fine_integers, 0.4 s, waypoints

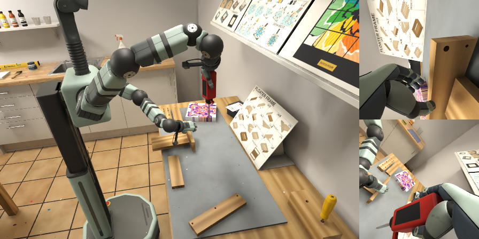R 515 -350 474, 5 6 -100, 35 94 7, 31, tips -6 16 100, 22 56 104, 5 65 106, -13 60 101. L 522 -94 89, 20 62 -76, -98 13 -15, 36, tips 13 -15 104, 17 -64 105, 4 -63 105, -10 -64 102. Base. Camera 185 -1081 816, 24 82 -53, 95 -32 -7
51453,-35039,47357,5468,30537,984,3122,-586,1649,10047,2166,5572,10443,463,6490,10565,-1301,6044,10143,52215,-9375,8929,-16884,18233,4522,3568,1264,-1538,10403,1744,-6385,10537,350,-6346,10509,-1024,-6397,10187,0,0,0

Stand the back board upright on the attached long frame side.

51419,-35006,47478,5466,30524,982,1533,1535,6506,7689,1775,3747,9706,409,4389,9817,-1074,5324,9968,53388,-10365,10520,-16279,19874,1541,3752,1261,-1433,10403,1743,-6508,10537,352,-6466,10506,-1022,-6507,10187,0,-1,2
